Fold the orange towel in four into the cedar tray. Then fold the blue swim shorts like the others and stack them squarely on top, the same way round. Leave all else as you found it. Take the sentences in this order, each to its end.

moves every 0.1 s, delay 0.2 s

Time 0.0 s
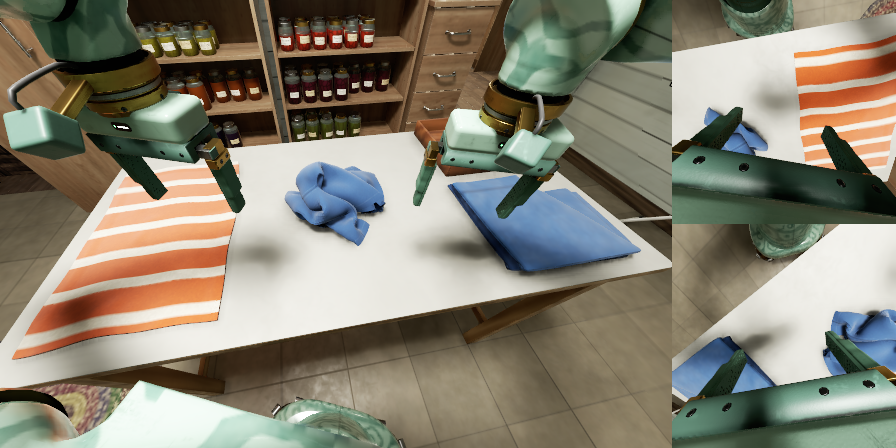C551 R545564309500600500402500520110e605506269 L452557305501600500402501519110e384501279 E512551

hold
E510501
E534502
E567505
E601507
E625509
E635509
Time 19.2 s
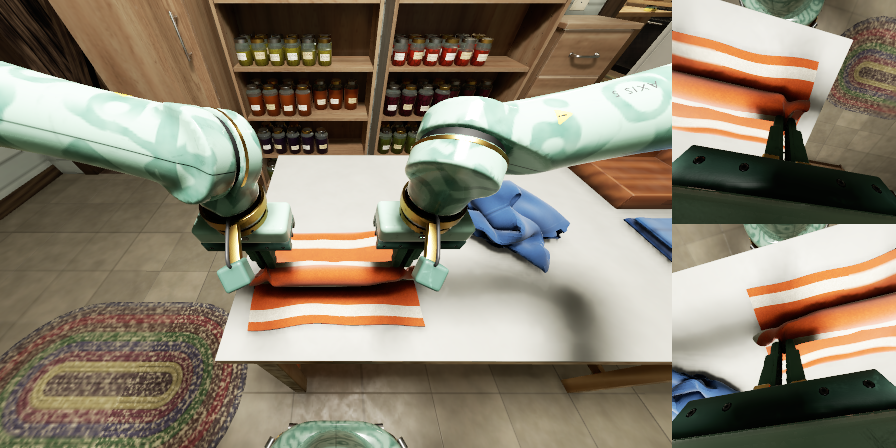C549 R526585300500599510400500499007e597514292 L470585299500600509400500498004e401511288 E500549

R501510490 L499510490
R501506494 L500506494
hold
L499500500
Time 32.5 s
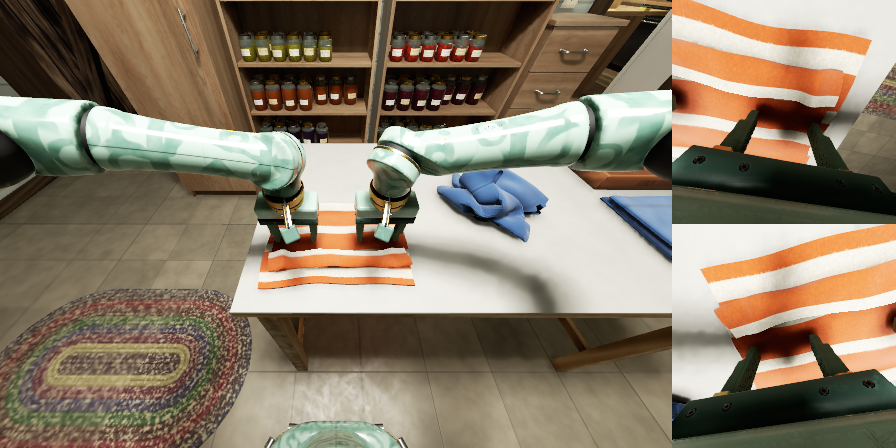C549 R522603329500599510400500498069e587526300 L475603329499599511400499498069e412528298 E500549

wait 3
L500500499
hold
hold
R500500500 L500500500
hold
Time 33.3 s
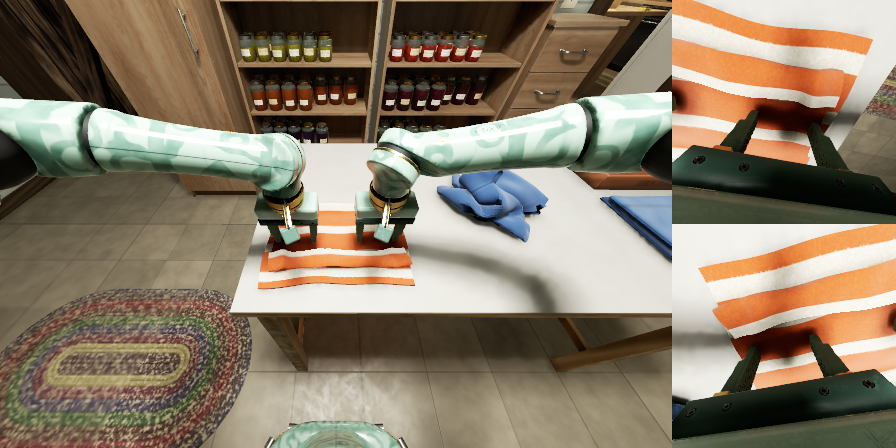C549 R522604330500599510400500498069e587526300 L475604329499599511400499498069e412528299 E500549

R500501499 L501501499
hold
R500501499 L500500499
L500500500
hold
R500500500 L500500499
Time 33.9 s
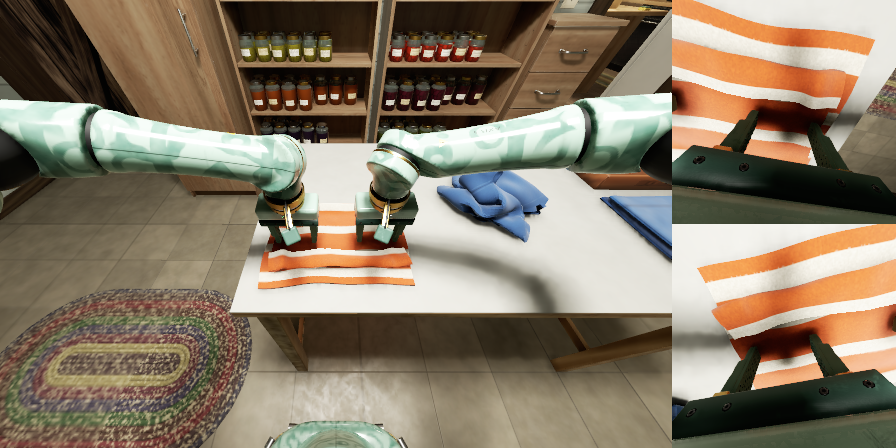C549 R522604329500599510400500498069e587526300 L475604329499599511400499498069e412528299 E500549

L500500499
R500500499
hold
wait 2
R500500499 L500500499
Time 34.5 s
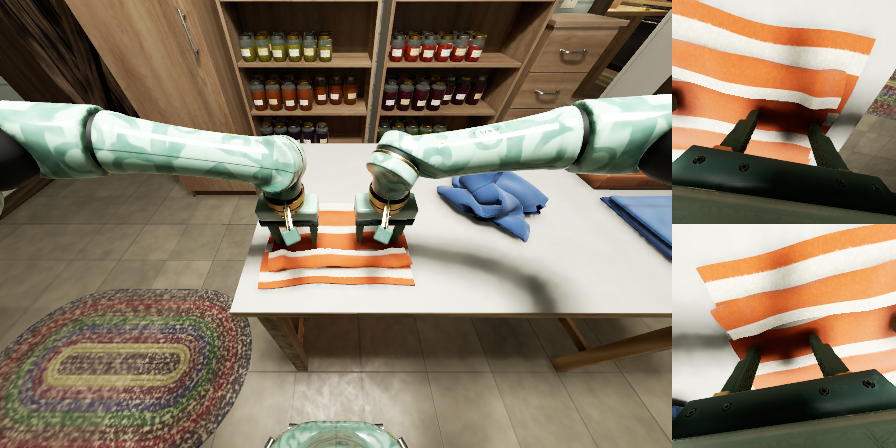C549 R522605329500599510400500498069e587527300 L475604329499599511400499498069e412529299 E500549

R500501499 L500501499
R500501499 L500502498
R500501499 L500502498
R500502498 L500502498
R500502498 L500502498
L500501498
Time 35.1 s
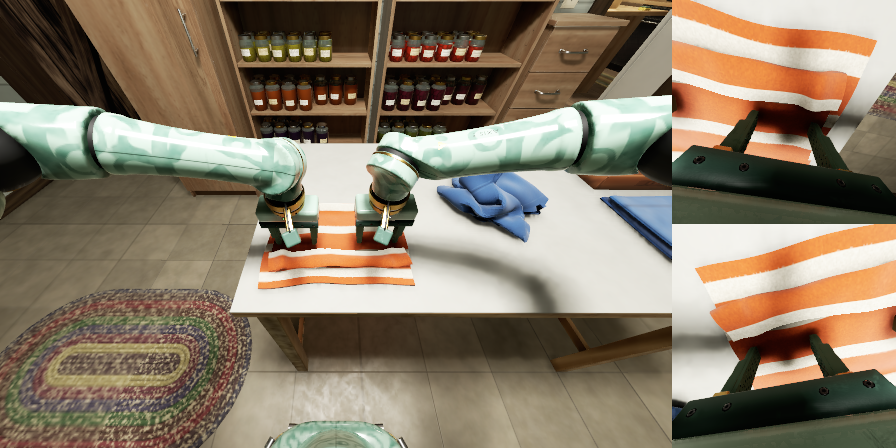C549 R522605329500599510400500498069e587527300 L475605329499599511400499498069e412529299 E500549

R500500499
hold
hold
R500500496 L500500496
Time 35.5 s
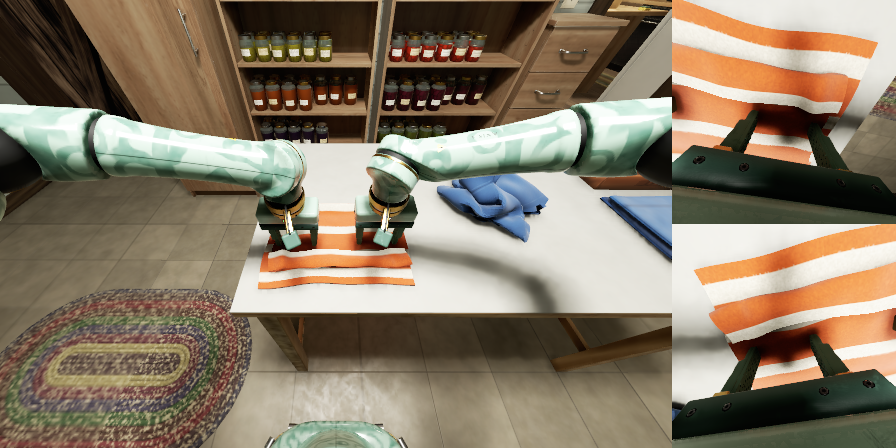C549 R522606329500599510400500498069e587527300 L475606328499599511400499498069e412529299 E500549

R500500492 L499500492
R500499488 L499499488
R499499485 L500499485
R500499483 L500500484
R500499483 L500500484
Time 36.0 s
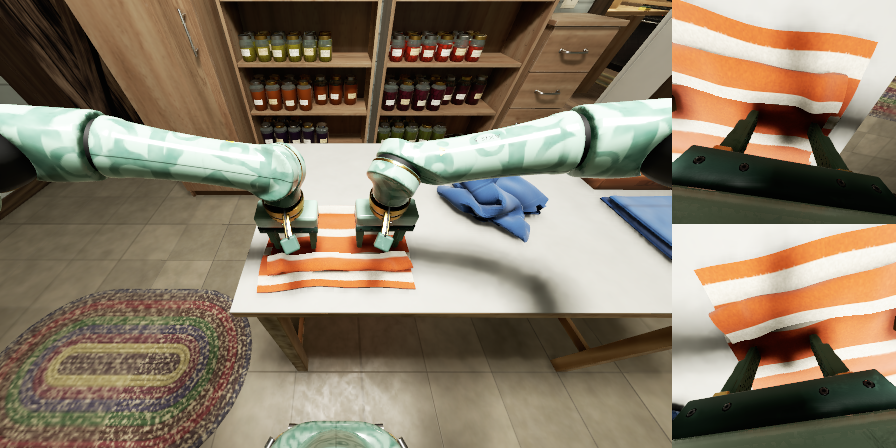C549 R522606326500599510400500498069e587527300 L475606325499599511400499498069e411529298 E500549

R500499484 L499499483
R500500484 L499499483
R500500483 L500499483
R500499483 L500500484
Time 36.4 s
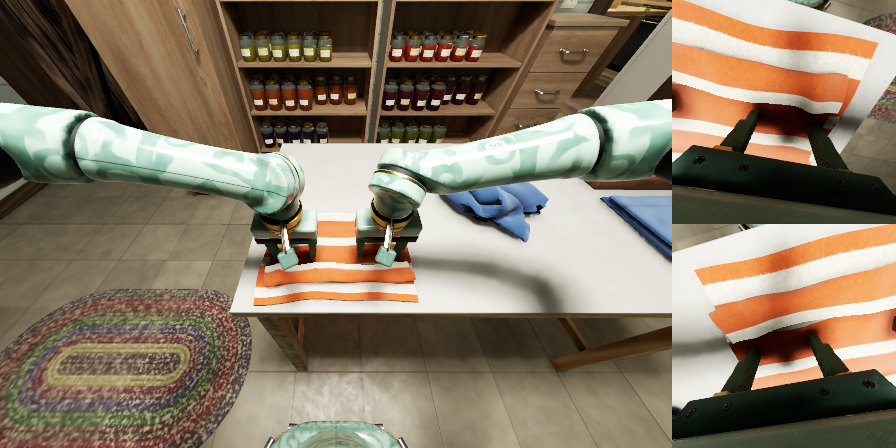C549 R522606320500599510400500498069e589527299 L475606319499599511400499498069e410527298 E500549

R500499483 L500499484
R500499484 L500499483
R500499484 L500499483
R500498483 L500499483
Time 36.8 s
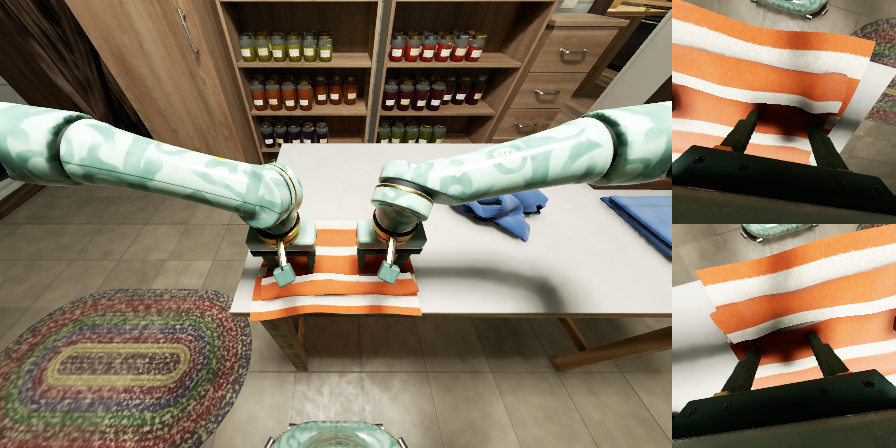C549 R522606313500599510400500498069e590526299 L475606312499599511400499498069e409526297 E500549

R500498483 L499498483
R500498482 L499498482
R500498481 L500498482
R500497481 L500497481
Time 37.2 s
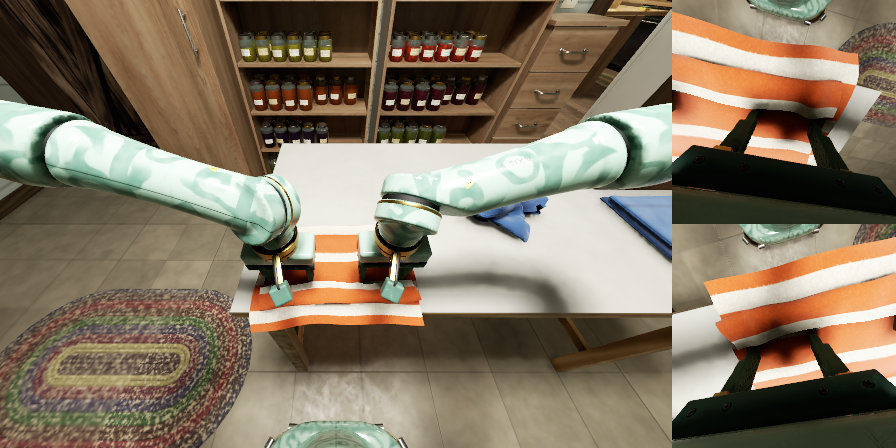C549 R522605306500599510400500498069e590526298 L475605305499599511400500498069e409525297 E500549

R500496483 L500496482
R500495485 L500495485
R501494489 L500494490
R501493493 L500493493
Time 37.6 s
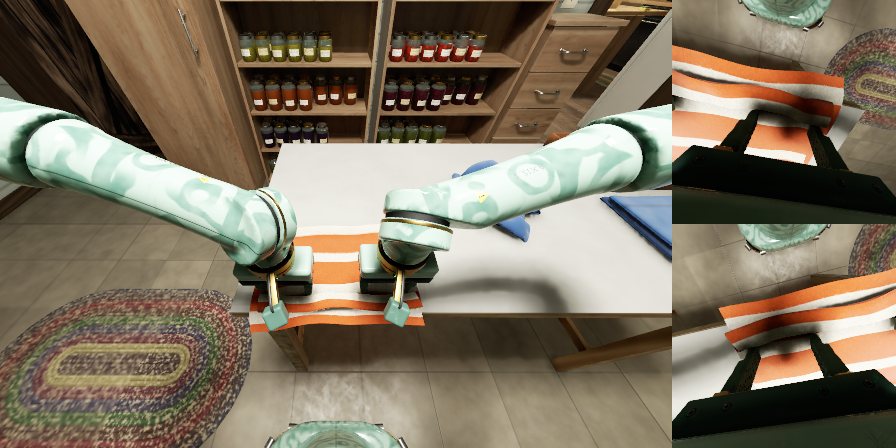C549 R522604299500599510400500498069e590525298 L475604298499599511400500498069e409523297 E500549

R500490496 L499490496
R500487497 L499488497
R501485498 L498485498
R502484498 L498483498
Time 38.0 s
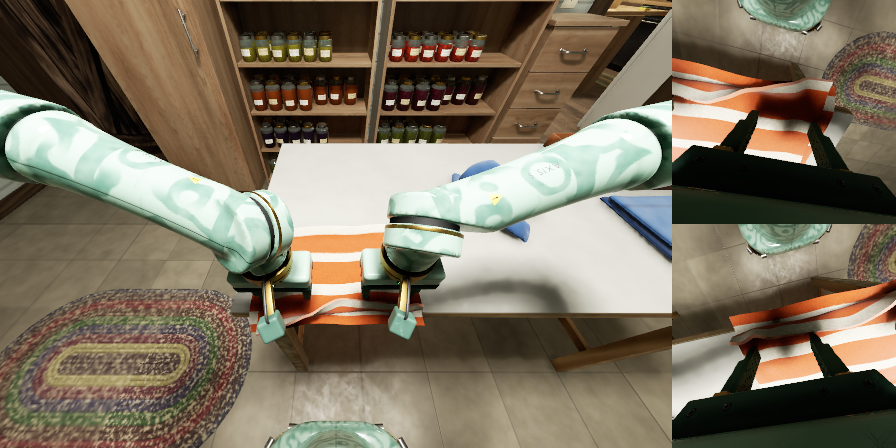C549 R522601295500599510400500498069e591523298 L475601295499599511400500498069e409520296 E500549

R502483498 L498482498
R502484499 L498484499
R501487500 L499487500
R501491499 L499491500
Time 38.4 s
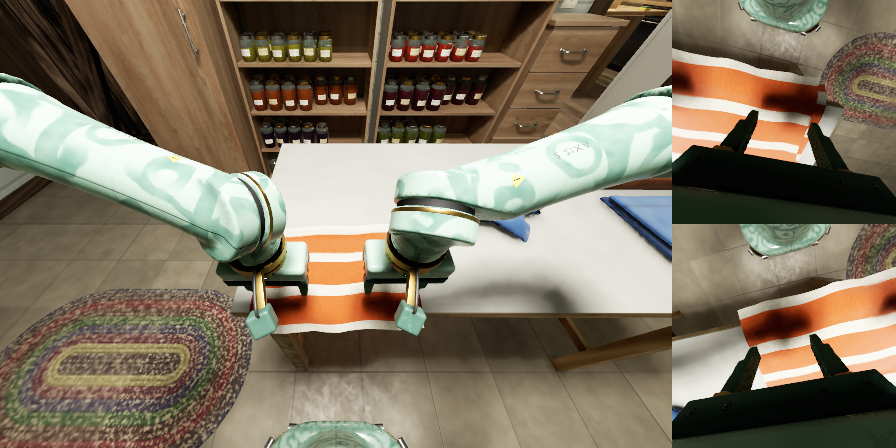C549 R523594295500599510400500498069e592519296 L475594294500599511400500498069e408515294 E500549

R501495499 L499495499
hold
R500499500
hold
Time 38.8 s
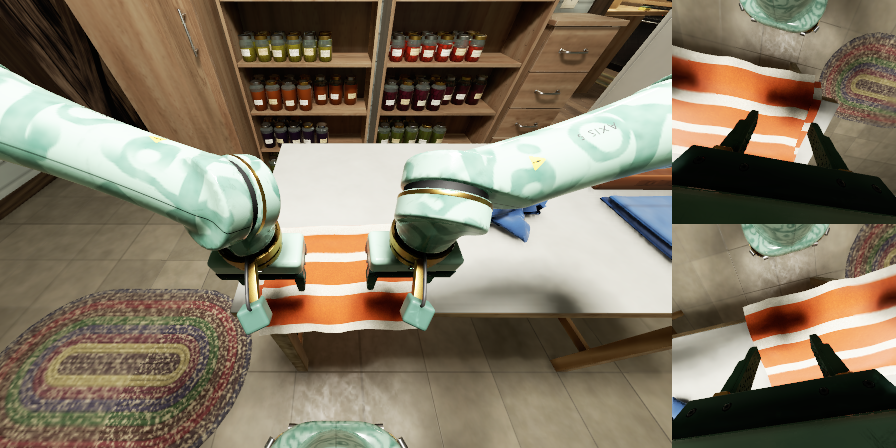C549 R524591295500599510400500498069e594517295 L474591294500599511400500498069e407512292 E500549

hold
hold
R500499509499500500500
R499498520497500500497 L501500500500500500497
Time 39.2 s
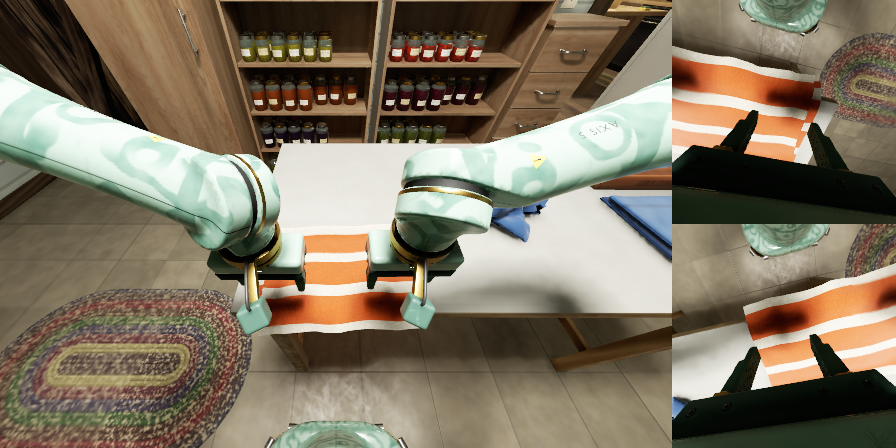C549 R524590295500599510400500498069e594517295 L474590294500599511400500498069e407512292 E500549

R499497531494500500500 L501500501
R499497538493500500500 L501500501501500500497
R498498539493500500497 L501499501
R497498537493500500494 L502499501501500500497
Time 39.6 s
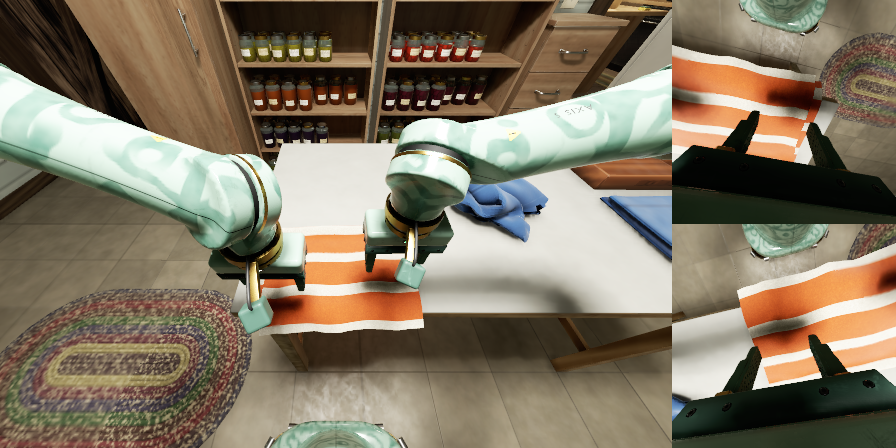C549 R523590302500600505400500498066e593517295 L474590294500599511400500498066e407512292 E500549

R496498533493500500500 L503500501
R495499530493500501495 L504500500500500500496
R491500527493500501500 L509501500501500500500
R485501524493500500495 L516501499502500500494
